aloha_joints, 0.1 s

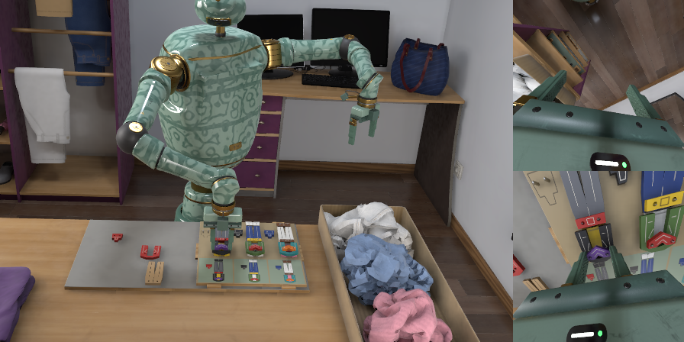R joints 66 56 -87 94 96 -84 107, 447 -330 51, 0 -1 -100, 67 74 -1, 40. L joints 107 61 -108 105 124 -98 73, 456 327 239, 0 0 -100, 0 100 0, 110. Torso joints 381. Base. Camera 1563 -1374 1042, -62 65 -43, 71 71 6
[1.864, 1.056, -1.878, 1.827, 2.157, -1.707, 1.272, 1.00, 1.153, 0.974, -1.522, 1.641, 1.667, -1.461, 1.873, 0.36, 0.381, 0.000, 0.000, 0.000]

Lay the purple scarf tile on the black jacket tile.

[1.864, 1.056, -1.878, 1.827, 2.157, -1.707, 1.272, 1.00, 1.153, 0.973, -1.523, 1.643, 1.666, -1.461, 1.876, 0.50, 0.380, 0.000, 0.000, 0.000]
